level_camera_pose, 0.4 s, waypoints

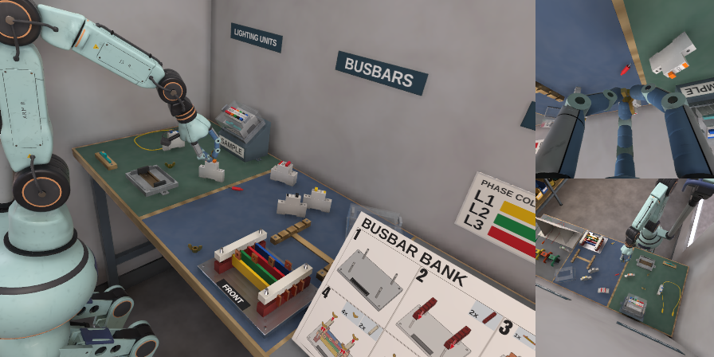R -131 508 995, 39 89 23, 6 -28 96, 10, tips 0 -9 145, 13 8 147, -11 7 147. Base. Camera 654, 5 50 87, 100 -9 0
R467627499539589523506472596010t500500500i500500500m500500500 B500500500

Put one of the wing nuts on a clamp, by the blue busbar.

R485628473536592515466498594000t500509495i484491491m513495493
